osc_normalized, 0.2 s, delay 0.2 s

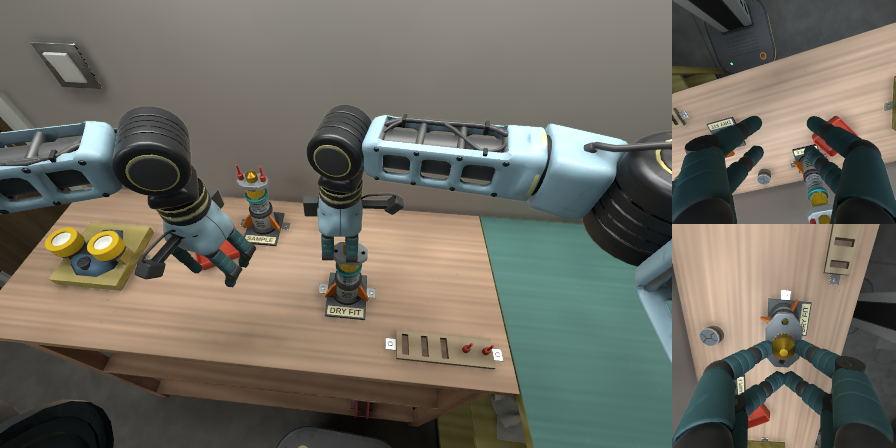R 426 55 1026, 0 0 -100, -99 -15 0, 19, tips 18 -17 131, 19 17 131, -19 6 127, -19 -6 127. L 346 232 1055, 0 0 -100, 23 97 0, 46, tips 19 31 131, 19 -31 131, -19 -31 131, -19 31 131. Base. Camera 128 15 1481, 60 9 -79, 15 -99 0

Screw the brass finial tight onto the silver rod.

[0.036, -0.038, -0.001, 0.003, 0.011, -0.705, 0.93, 0.000, 0.000, 0.000, 0.000, 0.000, 0.000, 0.000, 0.000, 0.000, 0.000, 0.000, 0.000, 0.000, 0.000, 0.000, 0.000, 0.000, 0.000, 0.18, 0.000, 0.000, 0.000, 0.000, 0.000, 0.000, 0.000, 0.000, 0.000, 0.000, 0.000, 0.000, 0.000, 0.000, 0.000]
